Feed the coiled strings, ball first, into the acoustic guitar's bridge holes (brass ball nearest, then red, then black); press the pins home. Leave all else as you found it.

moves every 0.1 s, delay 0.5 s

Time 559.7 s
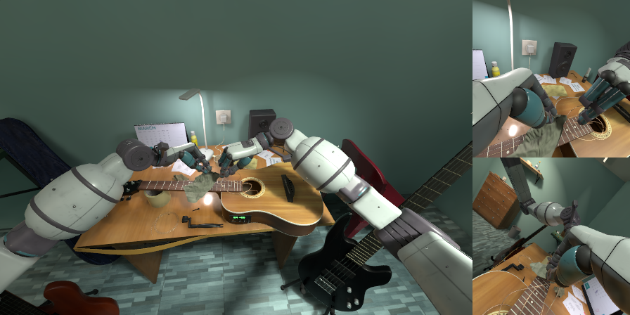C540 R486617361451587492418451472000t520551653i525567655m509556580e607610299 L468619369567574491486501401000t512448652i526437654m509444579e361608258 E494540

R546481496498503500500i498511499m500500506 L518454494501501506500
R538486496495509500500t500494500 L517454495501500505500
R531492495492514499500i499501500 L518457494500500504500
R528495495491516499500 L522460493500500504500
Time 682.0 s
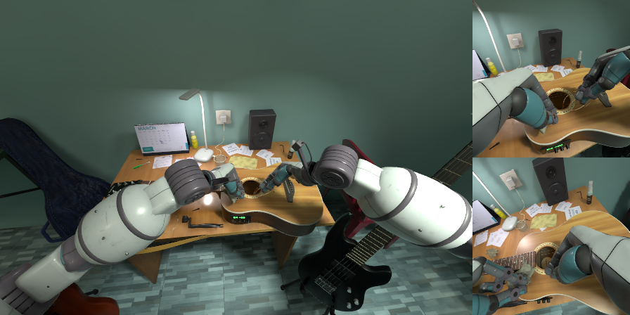C540 R521620348428569490525539589000t513558651i527557653m508556578e647597264 L500623344547588500500500400000t521453654i525436655m509444578e378619268 E494540

Lt505484494i496510495
Lt506485495
hold
Lt508504502i497494502m500501502
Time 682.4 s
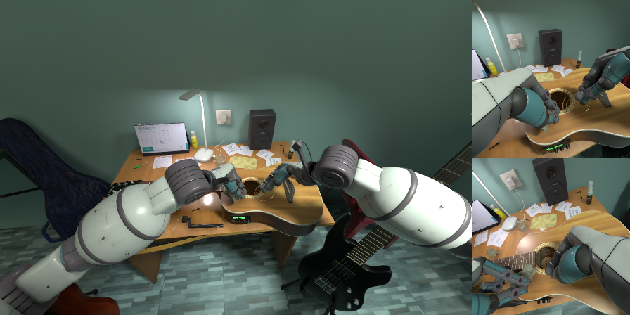C540 R521620348428569490525539589000t512558651i526557653m508556578e647597264 L500623344547588500500500400000t520448654i532443653m509444578e378619268 E494540

Lt509499500i499498500m500501506
Li499499500m500501508
Lm500501505
Lt508500500i500498501m500500501
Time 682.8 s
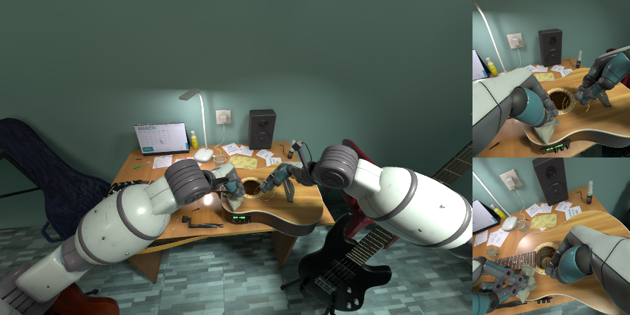C540 R521620348428569490525539589000t512558651i526557653m508556578e647597264 L500623344547588500500500400000t514444652i528442653m509444578e378619268 E494540

Lm500501500
Li501497501m500500501
hold
Lt507500500
